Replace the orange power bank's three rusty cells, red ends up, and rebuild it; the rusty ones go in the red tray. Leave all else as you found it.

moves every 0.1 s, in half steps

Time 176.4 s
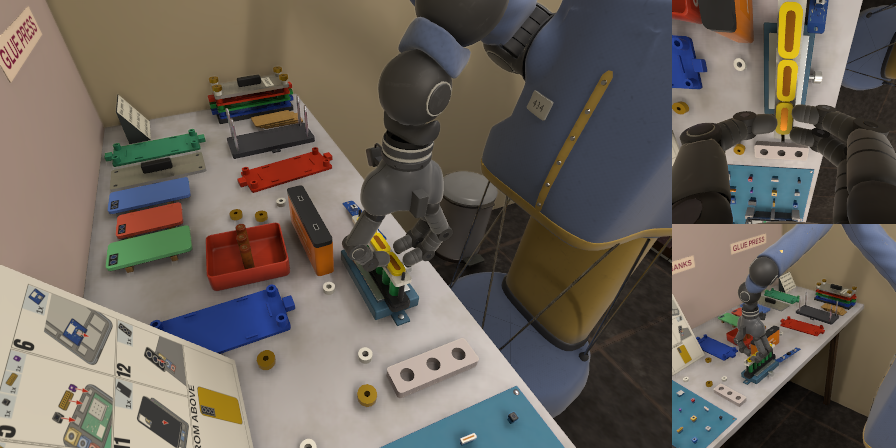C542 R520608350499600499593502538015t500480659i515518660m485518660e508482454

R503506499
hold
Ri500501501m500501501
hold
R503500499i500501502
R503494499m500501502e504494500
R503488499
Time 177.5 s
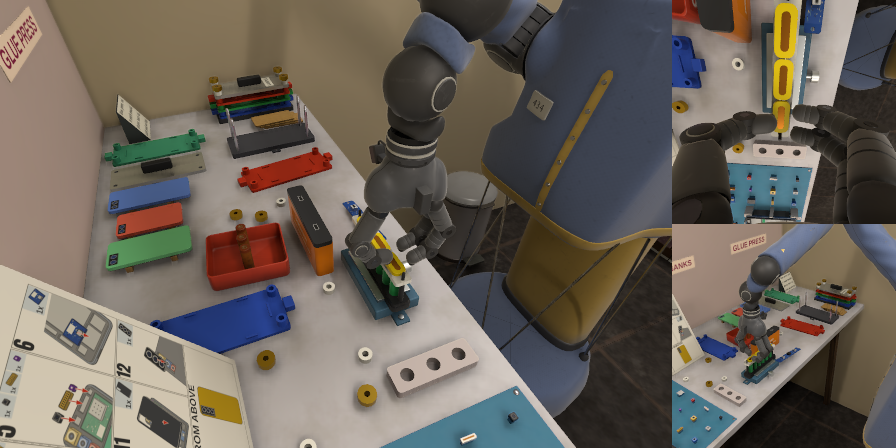C542 R521606350498600499593502538016t500480658i515519660m485519661e509480455

R506504500
R504506500
R503508499
R503508499
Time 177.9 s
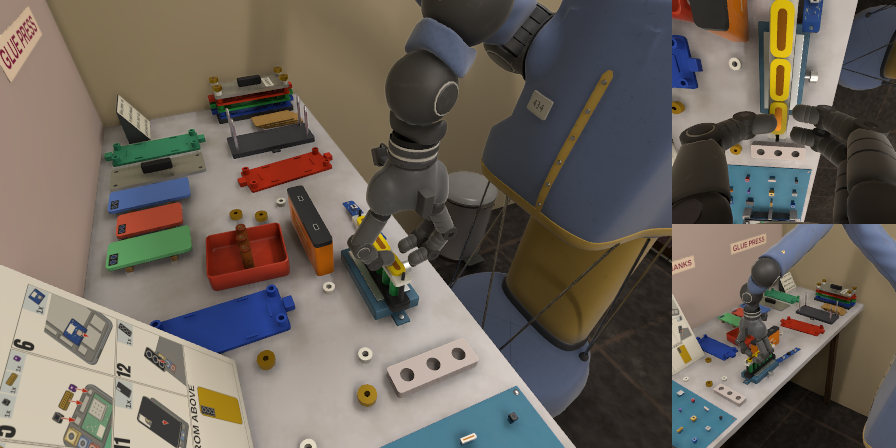C542 R522608350498600499593502538016t500480658i515519660m485519660e509481455

hold
R503502499
hold
Rt500499501
hold
R504496500t500499502
R503492499
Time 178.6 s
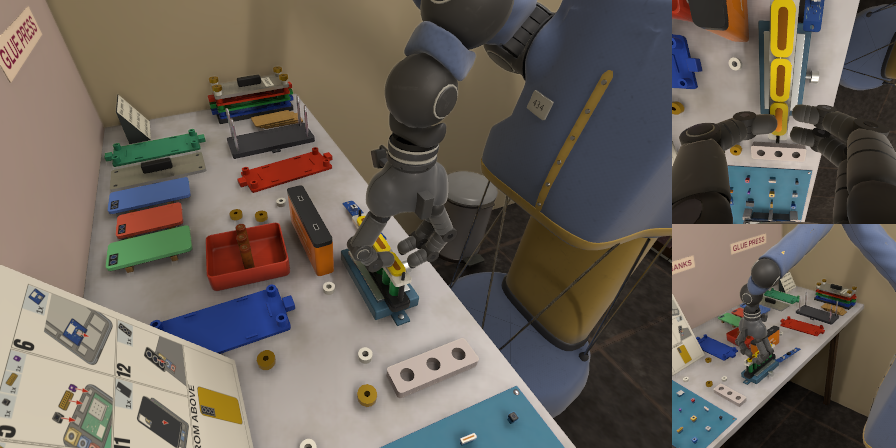C542 R522608350498600499593502538016t500480658i515519660m485519660e509481454

R503488499
R503486499
Rt500500499
hold
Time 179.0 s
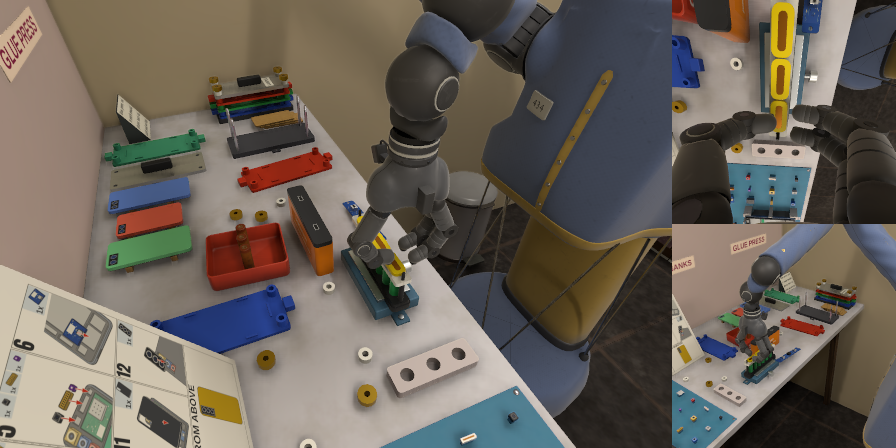C542 R522606350498600499593502538016t500480659i515519660m485519660e509480455

R503498499
hold
R503496499t500496500i500505500m500504500
R502486501t500493500i500507500m500507500
R502472505
R498456527498500499500t500497500
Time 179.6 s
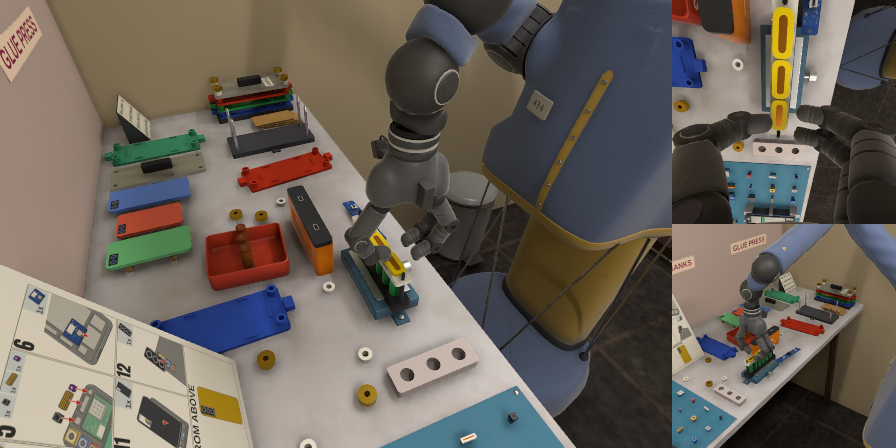C542 R522604351498600499593502537028t500474659i515524660m485524660e510479456

R492450553496500499500e494478575
R482458583494500498500e484482605
R478474603495500496500e476492624
R477490611495500496500e472504629
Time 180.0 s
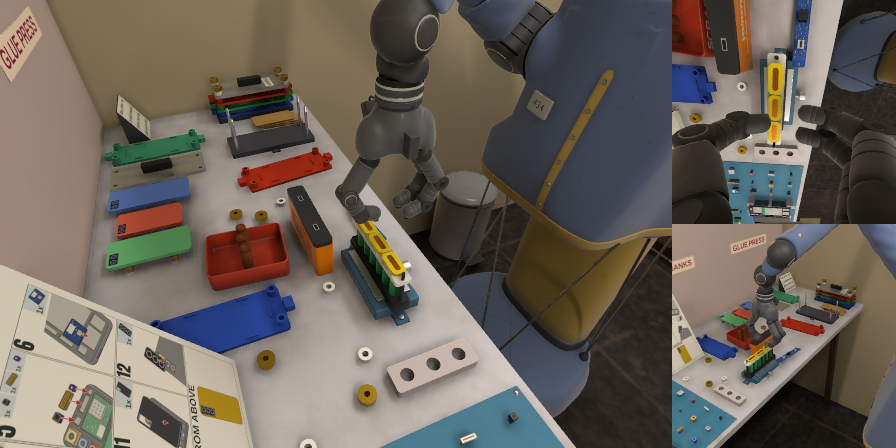C542 R518596366500600495593502537030t500473659i515525660m485526660e507475477

R479502612495500496500e475514628
R479520606495500496500e471524620
R479540600495500496500e469536608
R484566584497500497500
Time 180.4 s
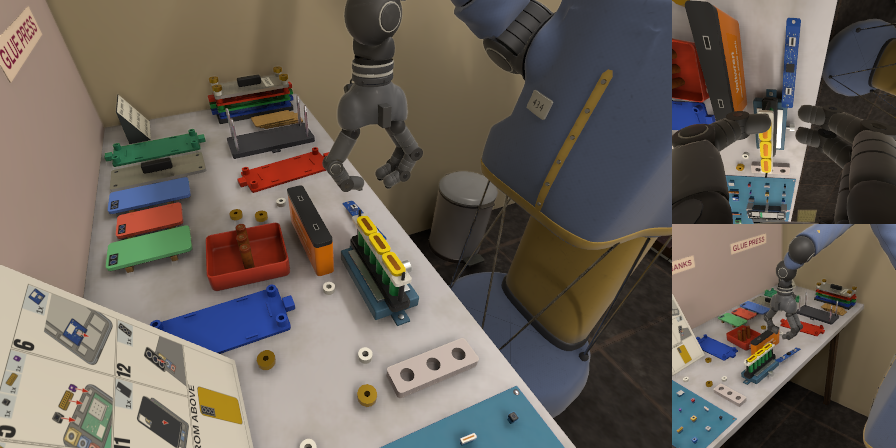C542 R513600389503599490593501537030t500473659i515525660m485526660e502480503

R489584565497500497500
R493590538495500496500
R498584521494500498500e461558521
R501564509496500499500e473540509
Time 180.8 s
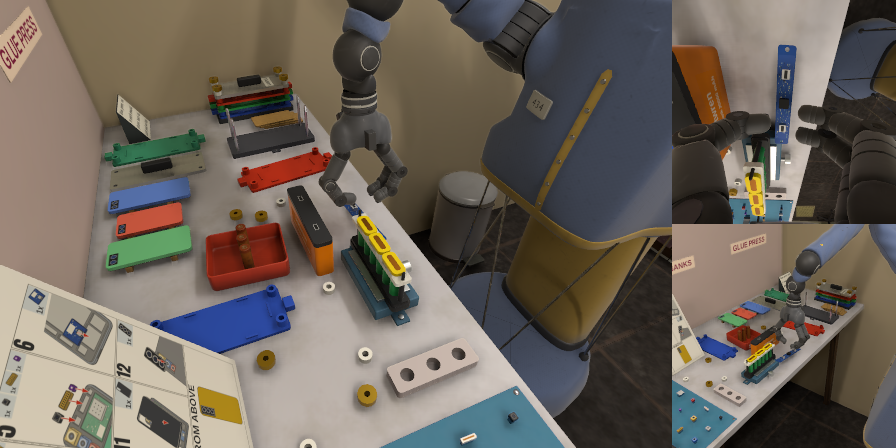C542 R511618399505599487593500537030t500473659i515525660m485526660e493492512

R503538503498500499500
R502516501
hold
hold
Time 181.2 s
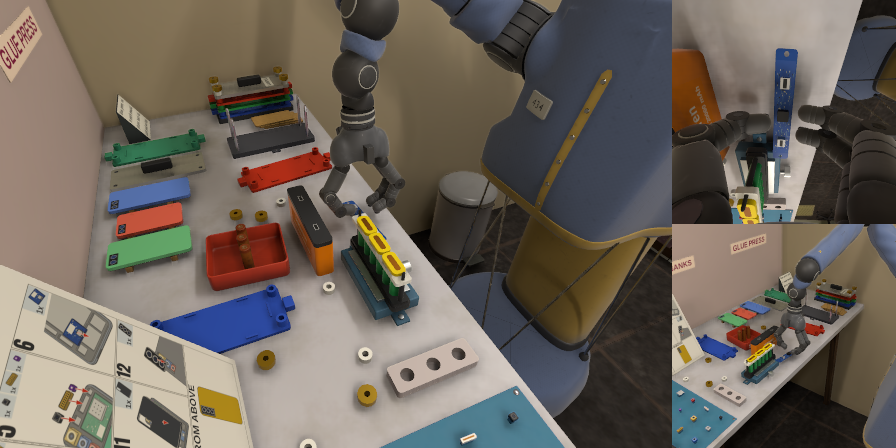C542 R511623399506599486593500537030t500473659i515525660m485526660e491495512

hold
R504508495
R506518491
R505526493
R503522497
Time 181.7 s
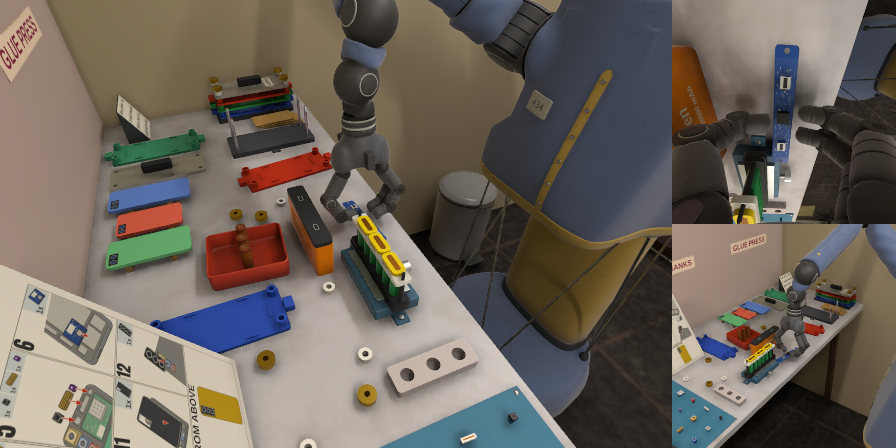C542 R511627398506599486593500537030t500473659i515525660m485526660e490497510

R503512499
hold
hold
hold
Rt500507500i500495500m500495500
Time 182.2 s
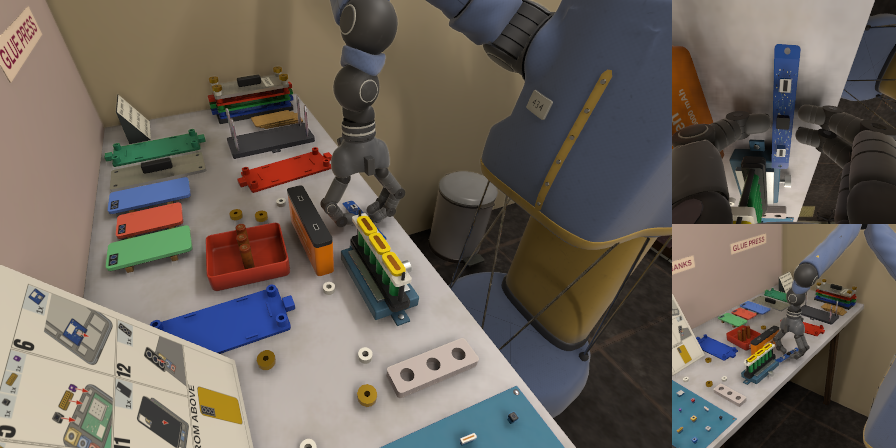C542 R511629398506599486593500537030t500473659i515525660m485526660e489498509

hold
Ri500495500m500495500
Rt500503500i500495500m500495500
Rt500498500i500499500m500499500
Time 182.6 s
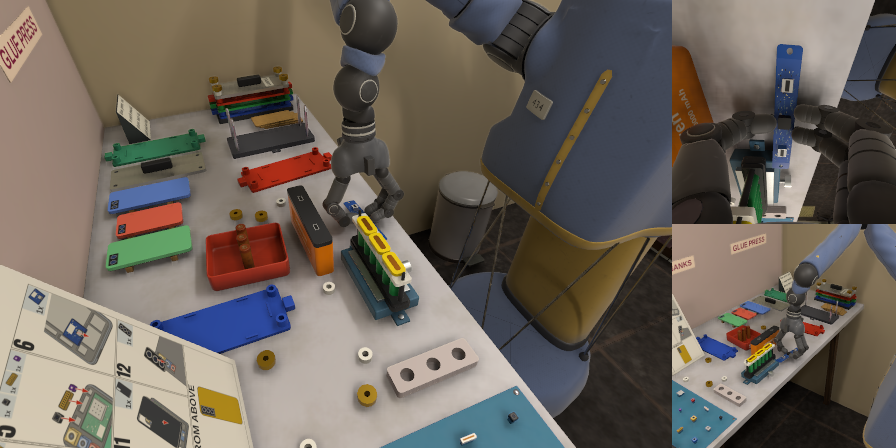C542 R511629398506599486593500537018t500479659i515520660m485520660e489498509

Rt500500498i500498499m500499499
R503500499t500502498i500497499m500497499
hold
Rt500502500
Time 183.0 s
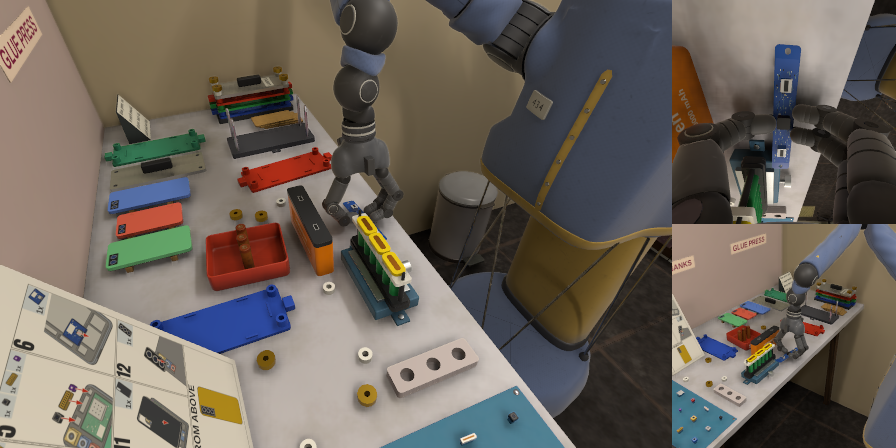C542 R511629398506599486593500537017t500479658i515519660m485519660e489498509

hold
hold
Rt500503499
R503496499
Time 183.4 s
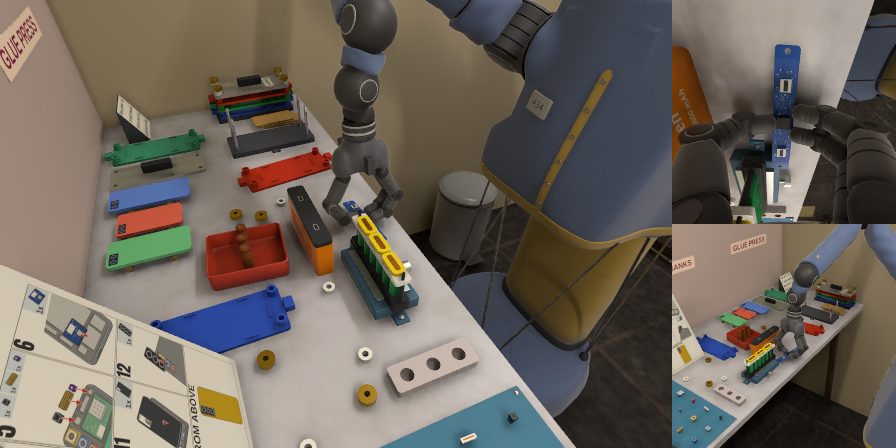C542 R511629398506599486593500537016t500479658i515518660m485518660e489498509

R503490499
R503478499i500497499
R503468499m500497499e512484513
R501450496e520472515
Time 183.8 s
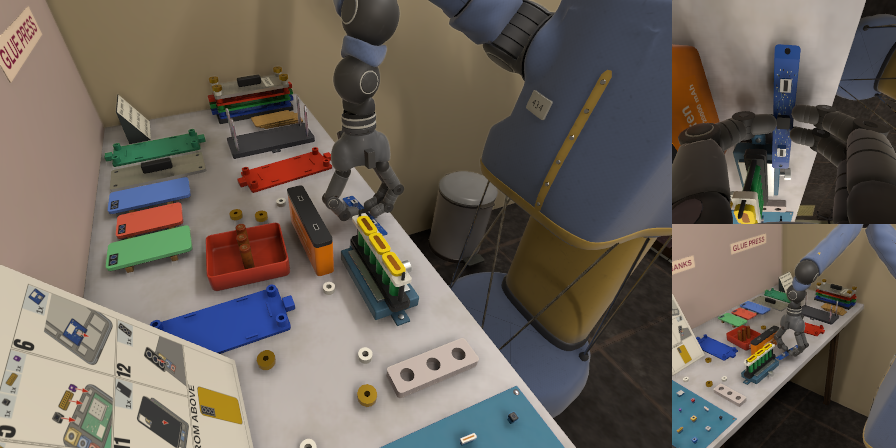C542 R511624398506599486593500537016t500479658i515518660m485518660e490496510

R502428494e526464517
R503410488504500501500e531454508
R505398476506500502500e538446491
R509400456507500503500e541442463
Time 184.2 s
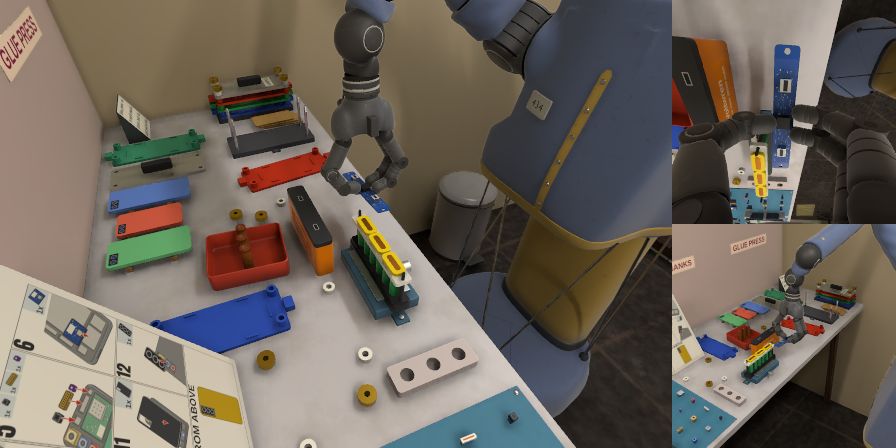C542 R512606395505599488593500537016t500479658i515518660m485518660e497486511

R512414434507500503500e538446433
R513440413507500503500e527460405
R515468398507500503500e520476385
R515496394507500503500i500498499e515492377
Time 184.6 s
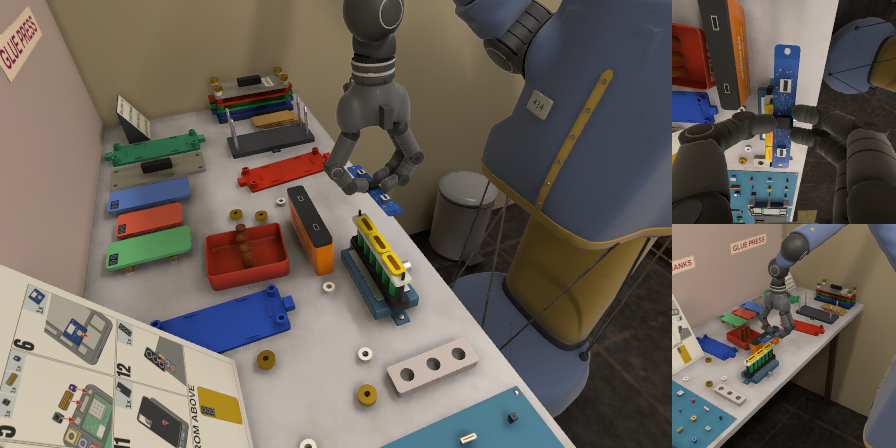C542 R514595377503600493593500537016t500479658i515518660m485518660e504477493

R516514396507500503500e512502373
R513528415507500505500e509510392
R510536442505500504500e504516415
R507536471505500504500
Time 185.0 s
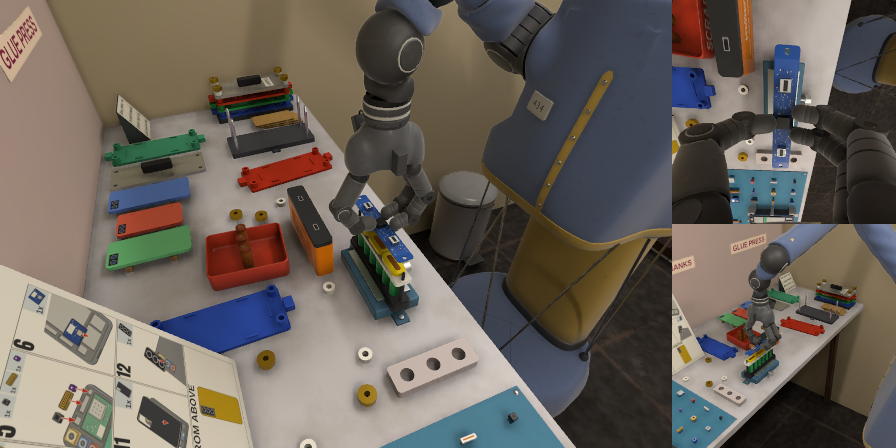C542 R516602361501600499593500537016t500479658i515518660m485518660e507478470

R505526487
R502514494501500503500
hold
hold
